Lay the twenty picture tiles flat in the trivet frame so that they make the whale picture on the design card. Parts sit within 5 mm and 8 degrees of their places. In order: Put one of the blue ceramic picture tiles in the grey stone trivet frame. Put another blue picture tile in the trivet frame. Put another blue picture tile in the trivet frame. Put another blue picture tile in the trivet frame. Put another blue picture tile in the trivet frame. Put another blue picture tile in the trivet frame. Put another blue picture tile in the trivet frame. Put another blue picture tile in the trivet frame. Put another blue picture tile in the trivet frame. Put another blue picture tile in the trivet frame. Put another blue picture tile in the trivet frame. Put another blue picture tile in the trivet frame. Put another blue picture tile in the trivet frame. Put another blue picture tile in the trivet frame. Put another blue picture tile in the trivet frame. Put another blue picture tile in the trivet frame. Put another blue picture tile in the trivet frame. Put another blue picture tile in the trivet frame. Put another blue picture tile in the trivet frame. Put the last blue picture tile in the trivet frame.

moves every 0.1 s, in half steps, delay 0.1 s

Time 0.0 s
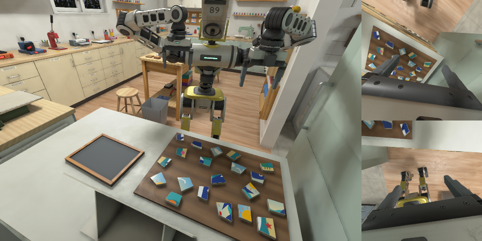C533 R497553448500600500400500510110e433511479 L574553396500600500600500490110e628509443

hold
B500500497
B500500488
B500500475
L497500500 B500500462
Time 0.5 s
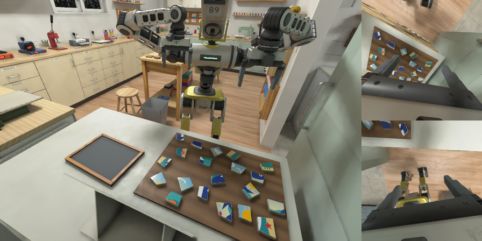C533 R494553449500600500401500514110e432511483 L570553395500600500599500487110e625509440

R499500501 B500500452
R499500501 L497500500 B500500443
R499500501 B500500435
B500500429
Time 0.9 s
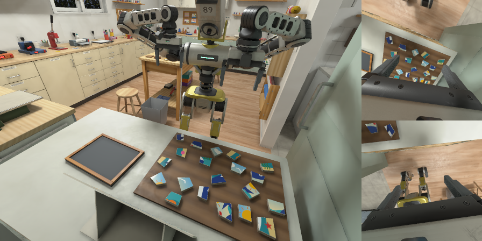C533 R485553458500600500404500528110e428511497 L551553393500600500596500473110e615509431

B500500426
B500500425
L500500500 B500500425
B500500428
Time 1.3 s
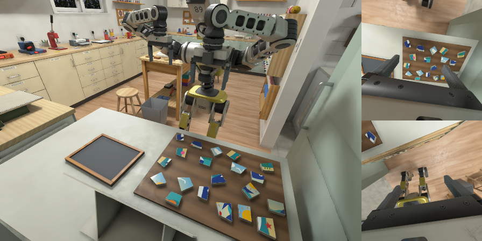C533 R473553473500600500413500549110e426511524 L523553395500600500588500452110e593509418

B500500433
B500500439
B500500447
B500500458
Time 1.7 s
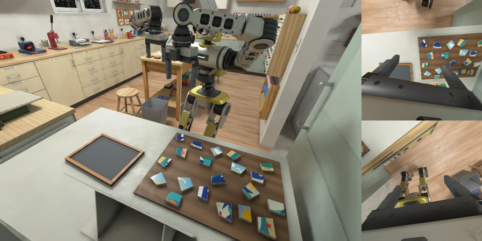C533 R465553490500600500425500566110e431511553 L496553403500600500575500434110e567509409

B500500470
L501500499 B500500481
R501500499 L503500497 B501500493
R500500497 L504500499 B510500499
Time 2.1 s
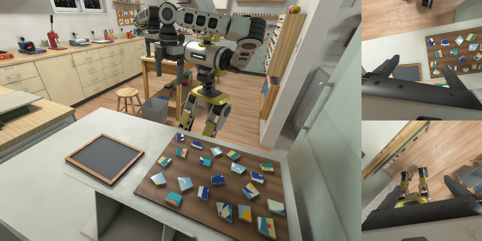C533 R463553495500600500430500571110e434511560 L489553406500600500570500429110e560509408

B525500501
B540500500
B550500500
B554500500
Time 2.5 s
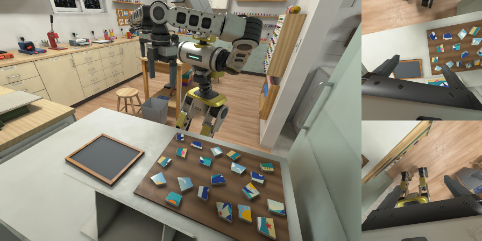C533 R454553486500600499430500571110e427511553 L481553397500600500571500429110e554509401

B550500500
B541500500
B527500500
B511500499
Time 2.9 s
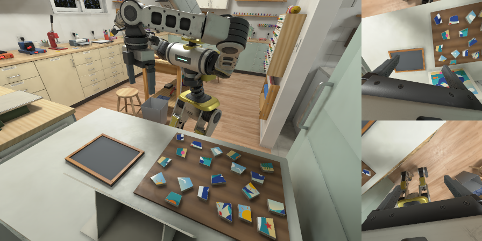C533 R439553471500600500430500571110e412511537 L466553382500600500571500429110e539510385

B500500490
R504498504 B497500473
R500500503 L497498503 B498500456
B500500444
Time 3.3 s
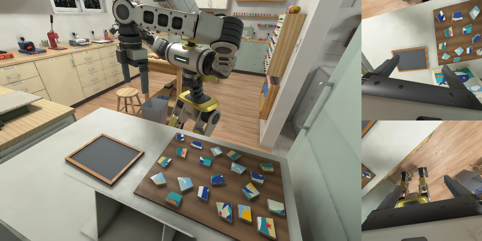C533 R438553477500600500435500576110e413511544 L458553387500600500565500424110e529509383

R499500501 B501500439
L500500500 B501500439
B500500446
B500500459
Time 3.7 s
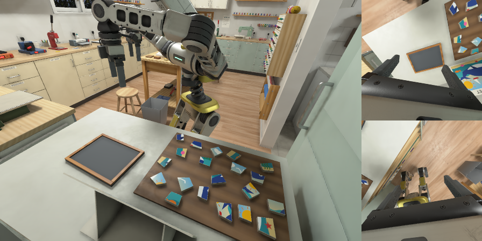C533 R436553491500600500448500586110e421511559 L441553398500600500552500415110e513509383

B500500477
hold
R500500497 L503502497
hold
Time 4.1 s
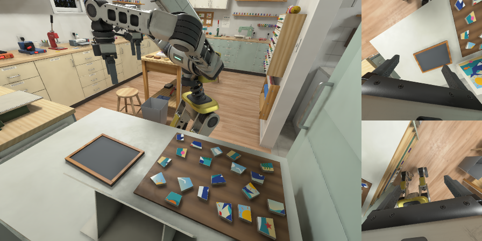C533 R436553496500600500454500589110e427511567 L435553403500600500547500412110e503509384

hold
hold
L506504497500494500460
L515508493500486500460
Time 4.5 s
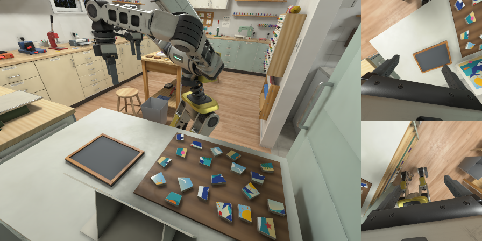C533 R436553496500600500453500588110e427511566 L436553403500600500548500412092e505510384

L536514482500468500463
L560520472500446500500
L587526459500426500500
L605532448500414500500e608516460
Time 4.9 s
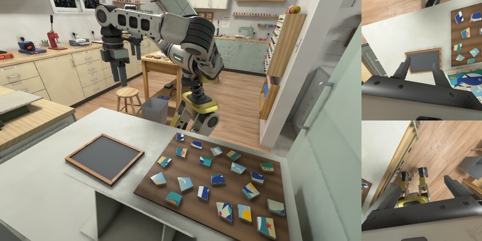C533 R436553496500600500453500588110e427511566 L449557397500600500578500437055e517512377

L615538447500410500500e621528464
L619542448501408499500e621546469
L621546447501408499500e623564476
L621550447500408500500
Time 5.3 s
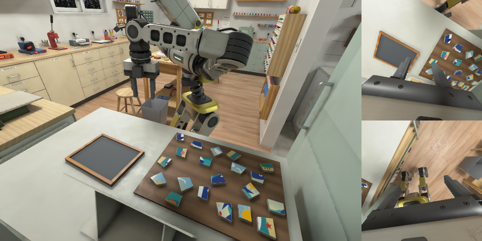C533 R436553496500600500453500588110e427511566 L471565387500600500600501492055e538517371

L621554452500408497500
L622554454500408497500
L624556455500408497500
L625558457500408497500e601628550
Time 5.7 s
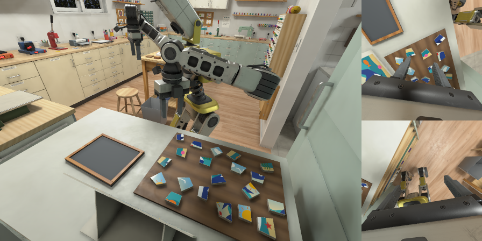C533 R436553496500600500453500588110e427511566 L497577376499600501582500558055e563541370

L625560459500408497500e600592572
L629558461500406497500e606552591
L631556462500408497500e604516603
L631554465500408497500e600478610
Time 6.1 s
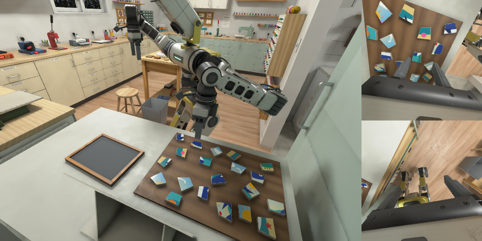C533 R436553496500600500453500588110e427511566 L524590368499600501525499597055e586562385

L631552468499408496500e583454607
L630548469499408496500e561456598
L630546472499408499500
L630544475499410499500
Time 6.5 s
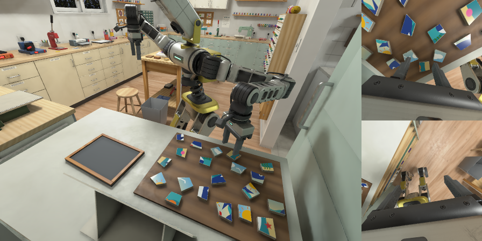C533 R436553496500600500453500588110e427511566 L553602361500600501456499590055e604556408

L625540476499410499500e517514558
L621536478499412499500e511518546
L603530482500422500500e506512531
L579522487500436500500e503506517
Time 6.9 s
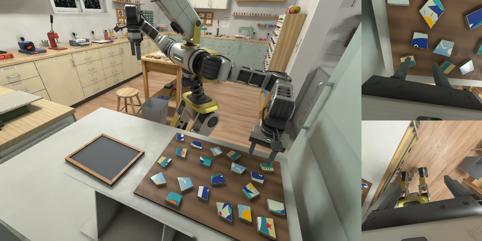C533 R436553496500600500453500588110e427511566 L583611356500600500407500537055e609558423

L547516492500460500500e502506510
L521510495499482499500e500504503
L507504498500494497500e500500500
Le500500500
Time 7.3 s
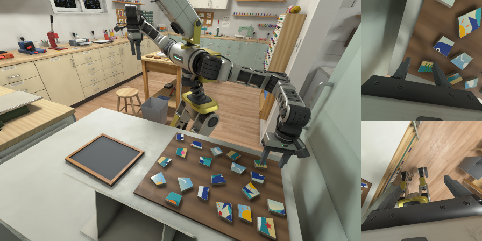C533 R436553496500600500453500588110e427511566 L589613355500600500402500517055e609559424

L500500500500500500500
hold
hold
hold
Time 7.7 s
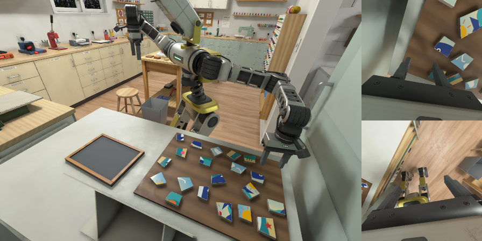C533 R436553496500600500453500588110e427511566 L589613355500600500401500517055e609559424

L494498503500502500500
L486498509500504500500
L469498523500510500500
L453498535500516500500e506476517
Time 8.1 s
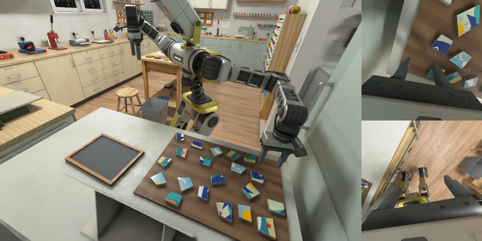C533 R436553496500600500453500588110e427511566 L586613357500600500402500521055e609558426

L446500539500518500500e507434510
L446502539500518500500e503418503
L461502529501512501500e500448500
L480500515501506501500e499476499
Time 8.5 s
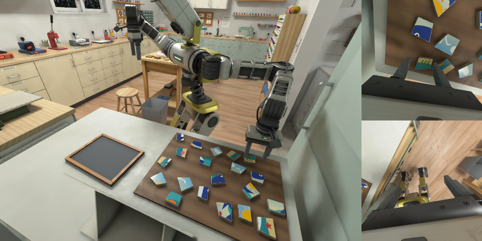C533 R436553496500600500453500588110e427511566 L576613365501600500405501532055e610547427

L493500504
hold
hold
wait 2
L501504501500500500496
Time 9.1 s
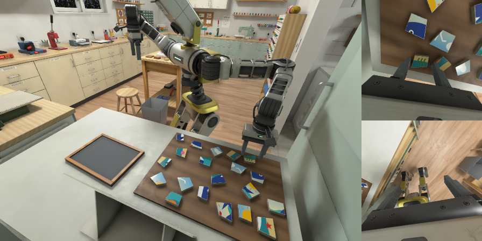C533 R436553496500600500453500588110e427511566 L574613366500600500406500533055e610544427

L501508501
L500510500500498500500
L500510500
L500510500
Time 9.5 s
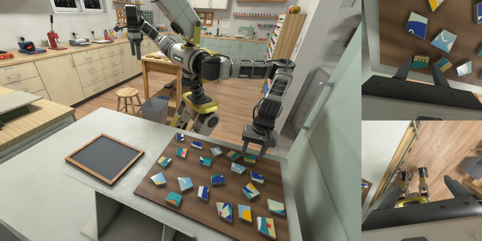C533 R436553496500600500453500588110e427511566 L574615366500600500405500533051e610545427

L501512501500498500500
L500512500
L500510500
L500510500
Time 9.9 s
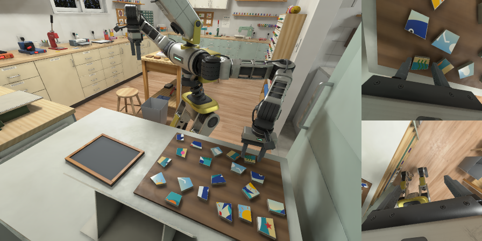C533 R436553496500600500453500588110e427511566 L575617366500600500405500532051e610545426

L500512500
L500512500e500490497
L500510500e498478493
L500508500e497482492
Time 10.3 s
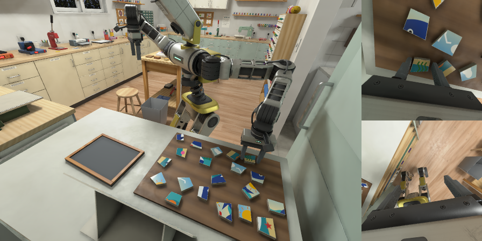C533 R436553496500600500453500588110e427511566 L575619366500600500405500532051e610545426

L500508500e499484496
L500506500e499484496
Le499484496
L500504500e496482490
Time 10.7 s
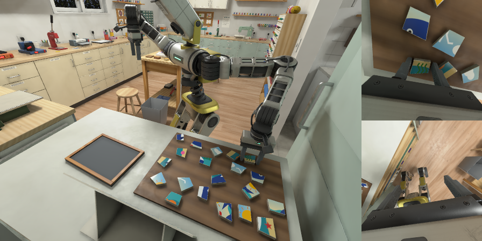C533 R436553496500600500453500588110e427511566 L575621366500600500405500532051e609541424

L500506500e496482490
L500504500e497482494
L500504500e497486494
L500504500e497490494
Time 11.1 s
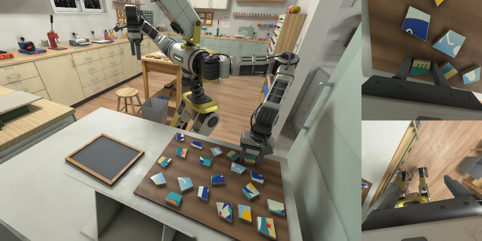C533 R436553496500600500453500588110e427511566 L575622366500600500405500532051e608537422

L500506500
L500500500
hold
hold
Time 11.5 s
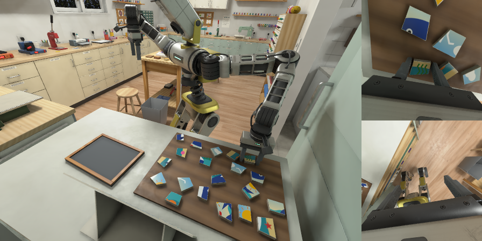C533 R436553496500600500453500588110e427511566 L575622366500600500405500532051e608535422

hold
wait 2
L500494500
L499490499
L500490500
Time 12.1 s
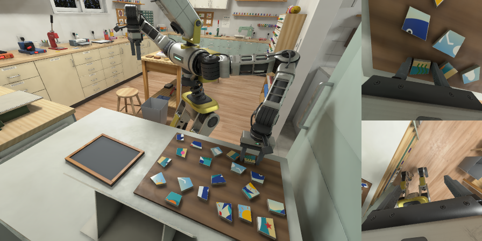C533 R436553496500600500453500588110e427511566 L575621366500600500405500532051e608535422

hold
L500498500
hold
hold
L500500500500500500485
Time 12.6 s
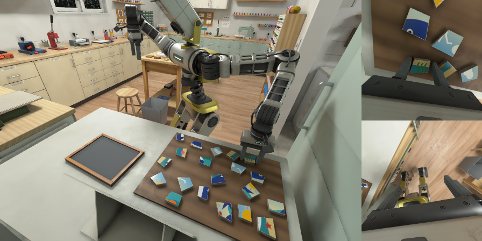C533 R436553496500600500453500588110e427511566 L575620366500600500405500532051e608535422

hold
hold
hold
hold
L500500500500500500493
L500500500500500500504
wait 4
L500490500
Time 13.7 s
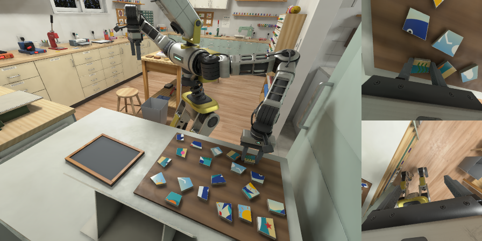C533 R436553496500600500453500588110e427511566 L575620366500600500405500532042e608535422

L500478500
L496472499500504500500
L487468499500514500500
L467470499500534500500e497496492
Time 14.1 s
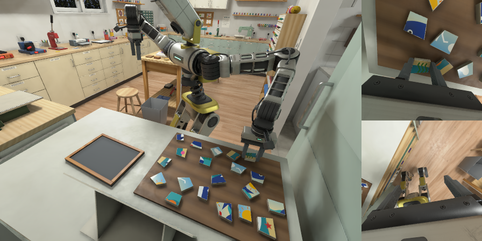C533 R436553496500600500453500588110e427511566 L574615366500600500406500534042e608533423

L443476498500554500500e497500480
L416488497500574500500e489506454
L397496498500586500500e479512430
L384500497500590500500e472514417
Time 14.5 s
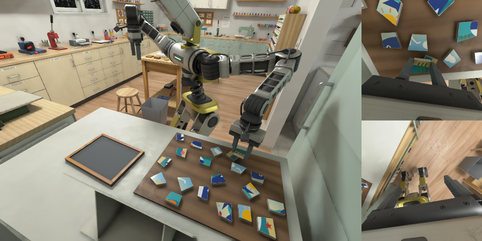C533 R436553496500600500453500588110e427511566 L559611365500600500431500573042e606533418

L381500499501592501500e462520410
L380500501501592501500e452524406
L378500502499592501500e439526405
L378500505499590501500e432530409
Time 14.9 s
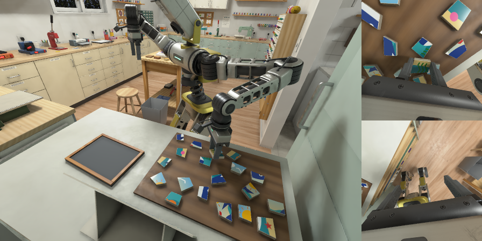C533 R436553496500600500453500588110e427511566 L533611365500600500495500600042e598537398

L380500507500590500500
L380500507500592500500
L380500509500592500500
L380500512501592501500
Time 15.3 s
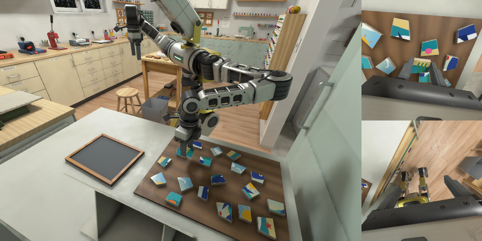C533 R436553496500600500453500588110e427511566 L507611367501600500560500580042e580544378

L381500514501592501500
L380504515499592501500
L379506516499592501500
L383512518499592501500e384522482
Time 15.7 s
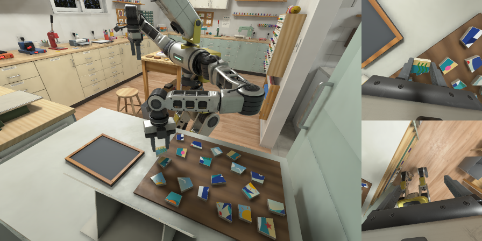C533 R436553496500600500453500588110e427511566 L477612370500600500599500513042e549554366

L391516518499588501500
L411514514499578501500
L434514511500566500500
L461510506500544500500
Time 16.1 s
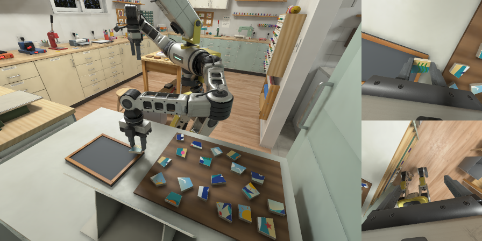C533 R436553496500600500453500588110e427511566 L458615374500600500592500461042e532557365

L482504505500522500500
L494500500
hold
L500500500
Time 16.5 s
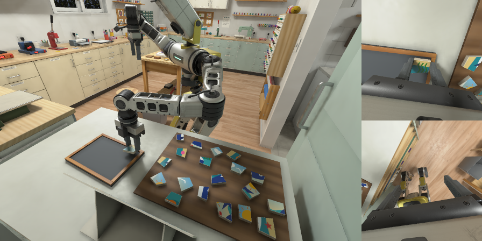C533 R436553496500600500453500588110e427511566 L454616374500600500585500447042e526558366

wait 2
L501500499
L503500497
L503502494
L501506496
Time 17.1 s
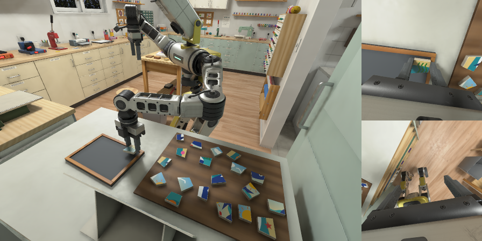C533 R436553496500600500453500588110e427511566 L455616374500600500585500447042e526558366

L500510500
L500510500
L500510500
L500510500
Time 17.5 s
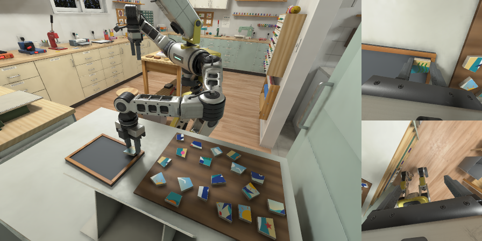C533 R436553496500600500453500588110e427511566 L455618373500600500585500447042e526558366

L501510501
L504508501
L504506501
L501504501
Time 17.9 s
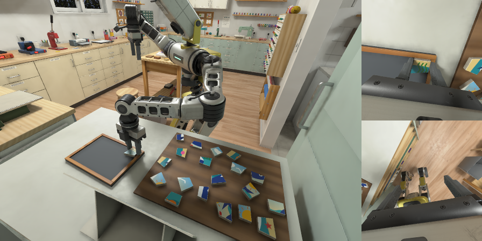C533 R436553496500600500453500588110e427511566 L455620374500600500585500447042e527559366

hold
L500502500
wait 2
L500502500500500500510
L500502500500500500503
hold
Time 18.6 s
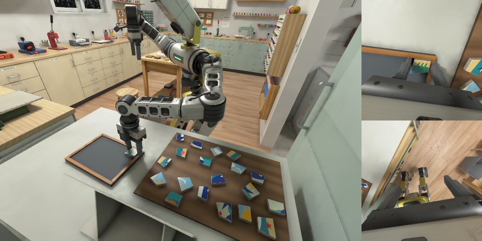C533 R436553496500600500453500588110e427511566 L456620374500600500585500447052e527559366

hold
hold
hold
hold
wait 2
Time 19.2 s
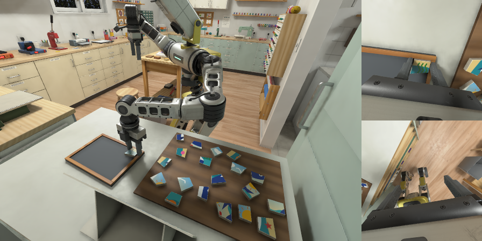C533 R436553496500600500453500588110e427511566 L456620374500600500585500447045e527559366

hold
L500490500
L501478501
L506470497500494500500
L511466491500486500500
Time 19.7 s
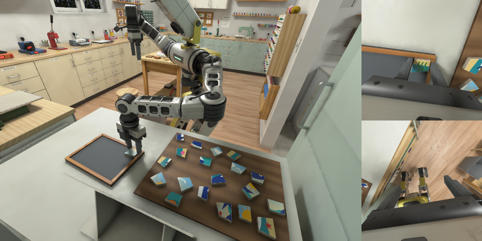C533 R436553496500600500453500588110e427511566 L456617374500600500585500448045e528558366

L531470480500466500500
L555476466500446500500
L578486450500426500500
L596496440500414500500
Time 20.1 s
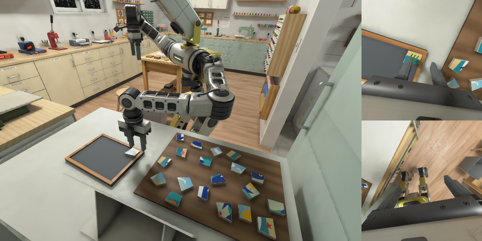C533 R436553496500600500453500588110e427511566 L464611368500600500597500477045e539555365

L605500434500410500500
L606500433501408501500
L609500433500408500500
L609500433501408499500
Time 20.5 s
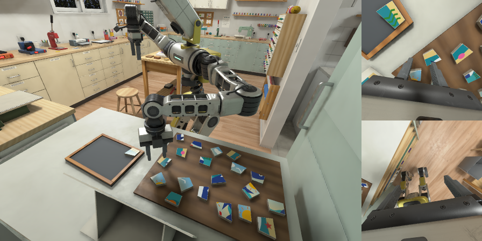C533 R436553496500600500453500588110e427511566 L484611355499600500593501536045e556552367

L606500433501408499500
L606500433500410500500
L608502431500410500500
L608500431500408500500
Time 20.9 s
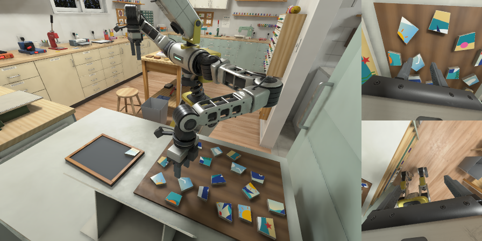C533 R436553496500600500453500588110e427511566 L508611341500600500548500588045e572547373

L608500431499408499500e533490521
L608500431499408499500e526498516
L606502433500410500500
L608506434500410500500
